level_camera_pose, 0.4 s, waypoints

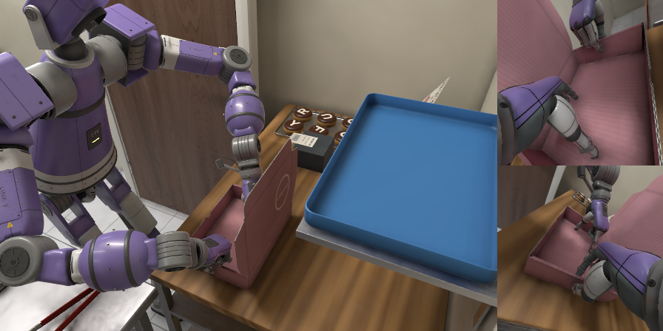R -116 782 590, 4 100 5, 60 -6 80, 1, tips 17 34 122, 21 56 123, 7 44 65, -10 42 58. L -21 805 754, 1 100 -1, -23 1 97, 71, tips 15 12 123, 15 -103 124, 6 -44 74, -10 -40 66. Base. Camera 818, -3 62 79, 100 4 0
R471696397504600505560494580001t500500500i500500500m500500500r500500500 L495701438501600499477501597071t500500500i500500500m500500500r500500500 B500500500

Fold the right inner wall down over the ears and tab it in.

R471698398504600505560493580000t503534483i501473484m500501498r499501498 L495703439500600500477500597056t503488503i501511502
